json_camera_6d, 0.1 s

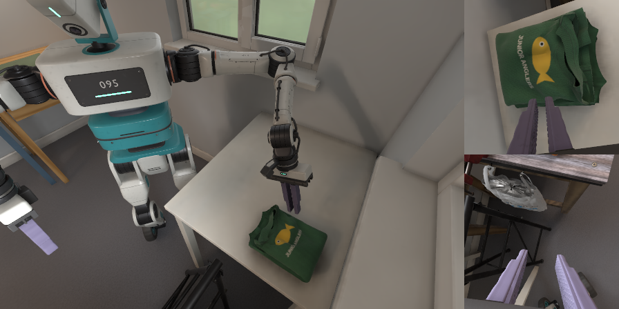R -474 224 539, 6 81 58, -86 -25 44, 46. L 200 173 690, 25 86 44, -75 -11 65, 13. Base. Camera 1507, -1 -70 -72
{"right": {"position": [-0.474, 0.224, 0.539], "rotation": [-0.504, 0.528, -0.684, -0.862, -0.253, 0.439], "gripper": 0.046}, "left": {"position": [0.200, 0.173, 0.690], "rotation": [-0.605, 0.497, -0.622, -0.754, -0.109, 0.647], "gripper": 0.013}, "base": [0.000, 0.000, 0.000]}

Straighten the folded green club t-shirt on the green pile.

{"right": {"position": [-0.473, 0.224, 0.539], "rotation": [-0.504, 0.528, -0.684, -0.862, -0.253, 0.440], "gripper": 0.046}, "left": {"position": [0.200, 0.173, 0.690], "rotation": [-0.604, 0.497, -0.623, -0.756, -0.109, 0.646], "gripper": 0.013}, "base": [0.000, 0.000, 0.000]}
